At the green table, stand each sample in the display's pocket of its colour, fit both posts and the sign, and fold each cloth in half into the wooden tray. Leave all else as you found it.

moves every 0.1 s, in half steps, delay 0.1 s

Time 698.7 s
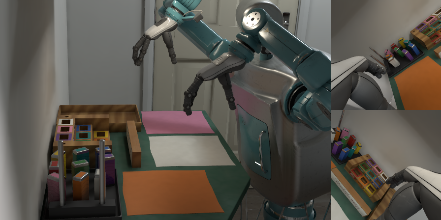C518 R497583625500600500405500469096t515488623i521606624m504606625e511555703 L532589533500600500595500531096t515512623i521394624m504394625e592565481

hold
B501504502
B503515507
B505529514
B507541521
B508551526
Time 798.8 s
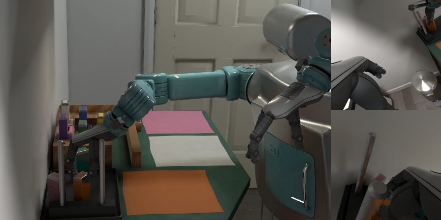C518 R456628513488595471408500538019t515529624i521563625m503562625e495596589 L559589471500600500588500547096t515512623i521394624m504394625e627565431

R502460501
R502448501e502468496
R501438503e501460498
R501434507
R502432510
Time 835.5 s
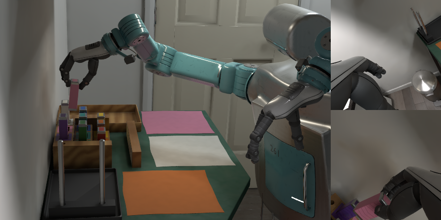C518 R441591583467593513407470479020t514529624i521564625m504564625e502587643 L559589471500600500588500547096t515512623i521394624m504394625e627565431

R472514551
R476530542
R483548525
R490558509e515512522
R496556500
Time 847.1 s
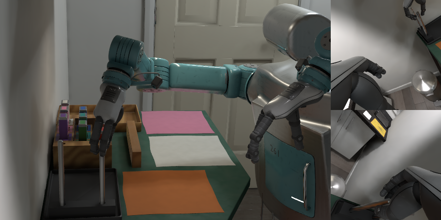C518 R471604502483598504479500402018t515530624i521564625m504562626e495585589 L559589471500600500588500547096t515512623i521394624m504394625e627565431

Rt500503500i500496500m500494499
Rt500504500i500496500m500494499
Ri500496500m500495500
Rt500504500i500496500m500496500
Rt500499500i500495500m500501500
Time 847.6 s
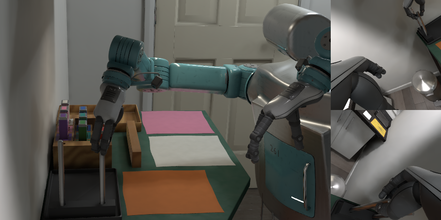C518 R471604502483598504479500402008t515534624i521558625m504555625e495585589 L559589471500600500588500547096t515512623i521394624m504394625e627565431

Ri500495500
Ri500495500
Rt500506498i500499499m500498499
Rt501511497i500496497m500495498
Rm500495499
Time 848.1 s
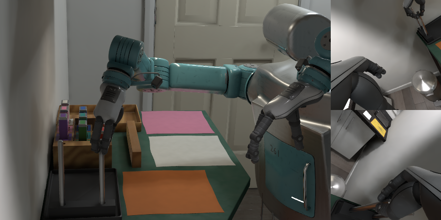C518 R471604502483598504479500402005t515534624i521553625m504556625e495585589 L559589471500600500588500547096t515512623i521394624m504394625e627565431

Rt500511497i500495498m500495498
Rt500511496i499495498m500494497
Rt500512496i499495498m500493497
Rt500512496i499495498
Rt500512496
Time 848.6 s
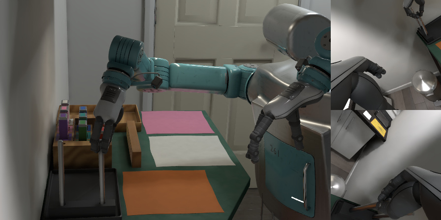C518 R471604502483598504479500402001t516537623i521551624m504555625e495585589 L559589471500600500588500547096t515512623i521394624m504394625e627565431

R500498500t500513496m501492497
R500494500i500494498m501492496
R500488500t499514495
R500484500i500493497m501490495
R500480500t499514495
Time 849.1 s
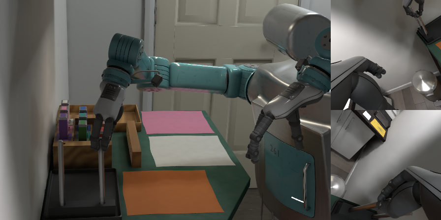C518 R471603502483598504479500402000t517538624i521549623m504555626e495585588 L559589471500600500588500547096t515512623i521394624m504394625e627565431

R500476500t499515495i499495498m501489495
R500470500
R500464500t498515494m501488494
R500456500
R500444500t499516494m502487493
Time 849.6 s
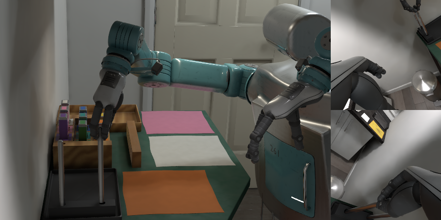C518 R471595502483598504479500402000t516539624i521549623m503556626e496581587 L559589471500600500588500547096t515512623i521394624m504394625e627565431

R502438501t499517493i499494498m502486493
R500440504i499492496m502487493
R492452514
R484468528
R476484540t498517493i500493497m500488494
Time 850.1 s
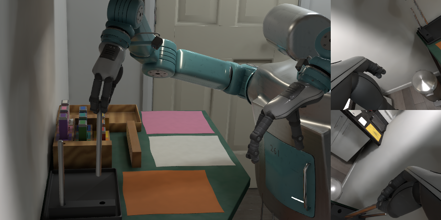C518 R470581504483598504479500402000t516538624i520547623m505556626e500572583 L559589471500600500588500547096t515512623i521394624m504394625e627565431

R475494548t498515494i500496498m500489494e489496541
R474498550t498512496i500498500m500487494e489502541
R474498550t498511496i499498499m501488494e489506535
R472500549e491508535
R473502547t498512496m501488494
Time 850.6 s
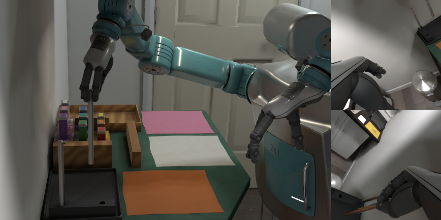C518 R463579517483598503479500402000t515538624i520547623m504556626e497572592 L559589471500600500588500547096t515512623i521394624m504394625e627564431

R473500547
R475498548t499514495i500497499m501487493
R474500550
R474502550
R475500548t499515494i500496498
